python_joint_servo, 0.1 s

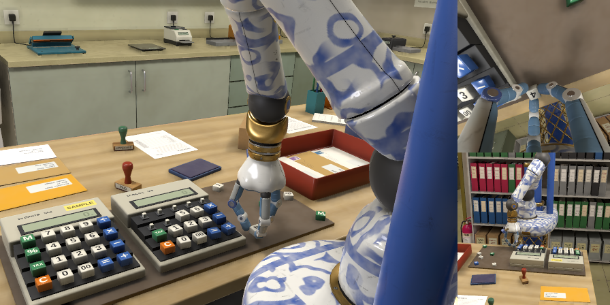R joints -45 38 -53 134 59 36 85, 386 -9 40, 0 1 -100, -77 -64 -1, 20, tips 0 -19 146, 14 7 145, -16 10 146. Torso joints 531. Base. Camera -241 437 487, 80 -48 -36, -49 -87 6
arm.servo_j([-0.780, 0.663, -0.931, 2.339, 1.023, 0.627, 1.487])
arm.gripper.move(0.020)
arm.move_thumb(0.000, -0.019, 0.146)
arm.move_index(0.014, 0.007, 0.145)
arm.move_middle(-0.016, 0.010, 0.146)
torso.move(0.531)
base.move(0.000, 0.000, 0.000)

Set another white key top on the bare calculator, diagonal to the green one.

arm.servo_j([-0.867, 0.580, -1.002, 2.315, 0.852, 0.674, 1.446])
arm.gripper.move(0.005)
arm.move_thumb(0.000, -0.013, 0.143)
arm.move_index(0.010, 0.006, 0.144)
arm.move_middle(-0.010, 0.005, 0.143)
